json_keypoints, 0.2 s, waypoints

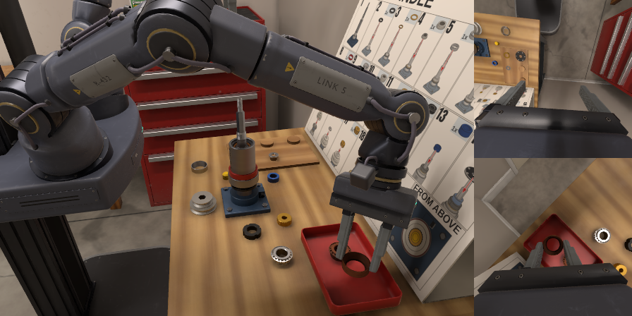R 555 -470 60, -24 -27 -93, -76 65 0, 41. L 452 184 342, 0 0 -100, 0 100 0, 110. Base. Camera 337 -831 481, 9 85 -52, 99 -14 -5
{"right": {"points": [583.6, -438.2, 172.0, 578.3, -490.1, 59.8, 532.3, -450.7, 60.0]}, "left": {"points": [452.1, 183.7, 461.8, 452.0, 248.7, 341.8, 451.9, 118.7, 341.8]}, "base": [0.0, 0.0, 0.000]}

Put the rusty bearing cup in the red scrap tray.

{"right": {"points": [583.1, -436.0, 168.7, 575.6, -485.7, 56.8, 536.0, -453.5, 56.8]}, "left": {"points": [451.7, 184.1, 461.8, 451.6, 249.1, 341.8, 451.6, 119.1, 341.8]}}
